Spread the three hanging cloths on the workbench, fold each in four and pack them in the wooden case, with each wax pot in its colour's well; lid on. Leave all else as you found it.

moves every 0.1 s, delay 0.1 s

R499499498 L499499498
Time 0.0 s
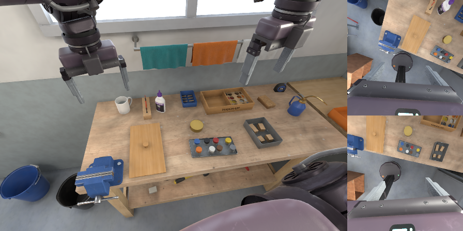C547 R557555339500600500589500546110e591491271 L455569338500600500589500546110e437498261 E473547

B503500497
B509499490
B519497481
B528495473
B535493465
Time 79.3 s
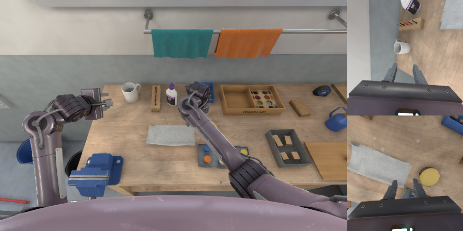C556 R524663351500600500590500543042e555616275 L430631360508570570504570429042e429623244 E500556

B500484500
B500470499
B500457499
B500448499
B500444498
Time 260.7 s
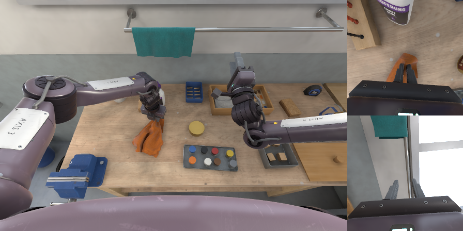C556 R556589375500483599500401483036e613558288 L478678365503599511596500472008e433571310 E500556

hold
hold
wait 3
R499499498500500500492 L499499498500500500520
hold
hold
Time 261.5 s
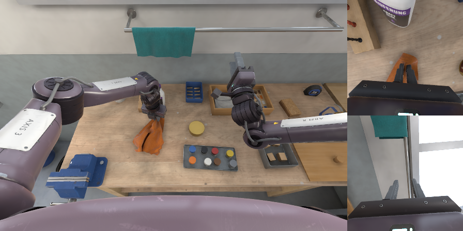C556 R556589375500483599500401483036e613558288 L479679366503599510596500472008e435572310 E500556

hold
hold
hold
hold
R498504497498500499500 L499497499
R498511495494500499500e506505492 L499495499500501500500
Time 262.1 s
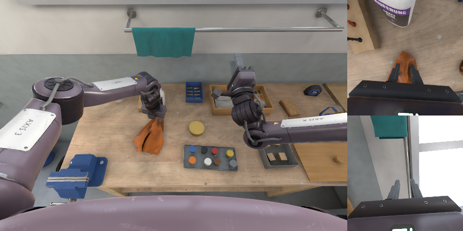C556 R556589375500483599500401483028e614558288 L479679366503599510596500472028e434571310 E500556

R497520491489500500500e511509485 L499492498501502501500
R496527488484500500500e512508483 L499489497501503501500
R493530486482500500500e511508483 L498488498500504500500
R491531486482500500500 L498488498500504500500
R489532486482500500500 L498490498500504501500
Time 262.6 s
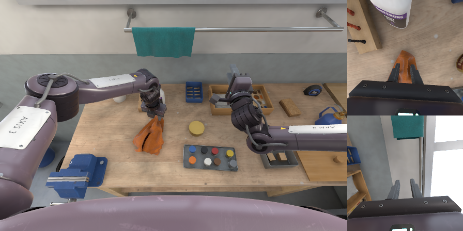C556 R554602370500509600500400509028e619562280 L478674366503599510594501467028e432568311 E500556

R488531485483500500500 L498491499500504501500
R487532483482500500500 L498492498500504500500
R486532482482500500500 L498493498500504500500
R483532480482500501500 L496493496500508501500
R479533479482500503500 L494494494500513501500
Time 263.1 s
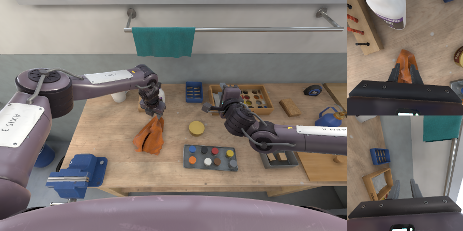C556 R547620362500542591501409542028e621563277 L478670365502599510591502459028e430565311 E500556

R474534478482500504500 L491495491500515501500
R469534477483500503500 L488495488500515502500e491490500
R466533477483501503500e475539514 L486495487499515502500e490489499
R464532477484501503500 L484496485499515502500e488491498
R463530478484501503500 L483497484500514501500
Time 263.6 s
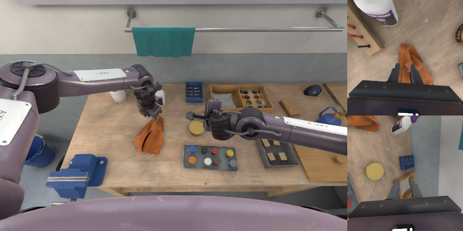C556 R532638351498568573507427568028e611581281 L472667360502600509576504435028e423560310 E500556

R463529478484501503500 L484497482500514501500
R462528478484501504500e455541506 L485496481499514502500
R462528478484501504500e454533506 L485498480499514502500
R464526478484501503500e455525506 L487498481500515501500
R467524479484501503500e460516509 L488499481500516501500
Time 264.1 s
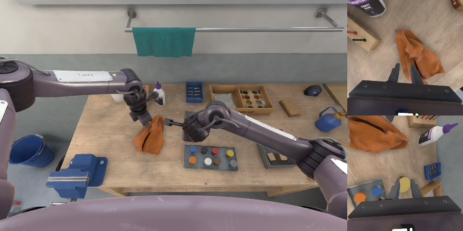C556 R511655339493587550513451586028e588602284 L464666351501600508555506417028e413555306 E500556

R470522481486502504500e467510508 L491500480500516499500
R472521483489503504500 L494502480499516497500
R474520483490504504500 L495505479499517496500
R475519483490504504500 L495507478500517495500
R476517485491504504500 L496509477500517495500e483509488
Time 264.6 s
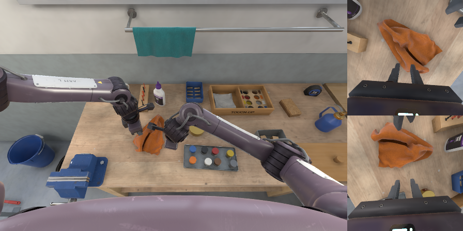C556 R495667330489595528521475594028e573607285 L460668340508600506526504404028e404554301 E500556

R476516486491504504500 L496511476499517495500
R477515486491504505500 L497514475499517495500
R479514487491504505500 L498514475500517495500e487512488
R484511489492503504500 L498512478500514496500e489513489
R488507491494502503500 L499509483500511497500e494509493
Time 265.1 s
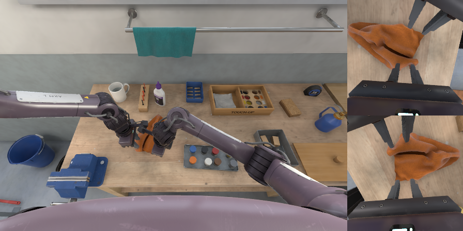C556 R483676323483598512529493595028e564610284 L458675327518598501495502400028e396559294 E500556

R494503495 L501505490500506498500e499505498
L502502496
R502500499 L501500499
hold
hold
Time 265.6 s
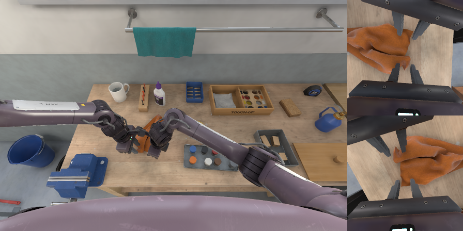C556 R480678321481598509531498595028e562611283 L458677324521598499487502401028e395561293 E500556

hold
L501499499
R502499499 L502499499
hold
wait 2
R500501499 L501502498500501500500
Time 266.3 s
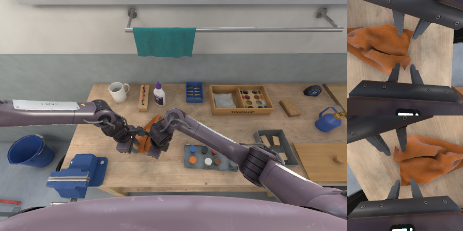C556 R480678321481598509531498595028e563611283 L458677324521598499487502401028e395561294 E500556

R499504498 L502504498
R499507498499501501500 L502507498
R499509497 L501509498
R500510498 L501511498500501501500
R500510499 L501510499
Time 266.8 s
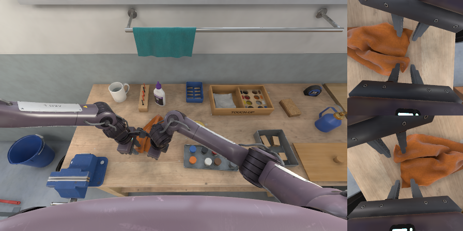C556 R479681320481598508531499595028e562611283 L458681323521598499486502401028e397563295 E500556

R501508499 L501508499
R500505499 L500505499
hold
L501502499
hold
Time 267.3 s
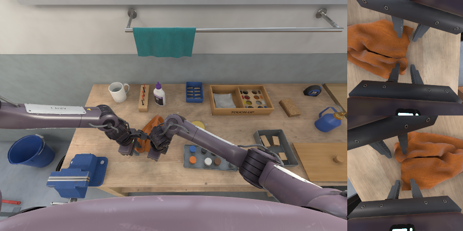C556 R479684321481598508531498595028e562611283 L458684324520598499485502401028e398565296 E500556

hold
R501502499500500500495 L500502498500500500495
hold
hold
hold
R502502498499500500495
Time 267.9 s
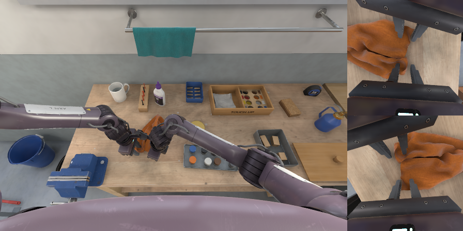C556 R479684321481598509531498595023e562611283 L458684324520598500485503401025e398565295 E500556

L500502498499500500495
R501502498499500500495
L500502497499500500495
R501502498500500500496
L500502497499500500496
